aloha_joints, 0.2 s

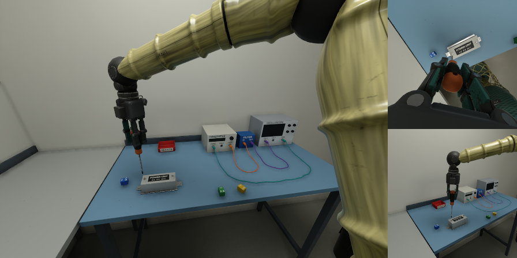R joints 150 8 52 94 150 74 100, 636 110 249, 1 0 -100, -70 -71 0, 31. Torso joints 458. Base. Camera 141 -17 483, 91 -17 -39, -18 -98 0
[2.613, 0.140, 0.908, 1.642, 2.625, 1.287, 1.742, 0.28, 0.458, 0.000, 0.000, 0.000]

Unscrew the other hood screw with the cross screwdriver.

[2.575, 0.165, 0.937, 1.669, 2.571, 1.275, 1.808, 0.19, 0.457, 0.000, 0.000, 0.000]
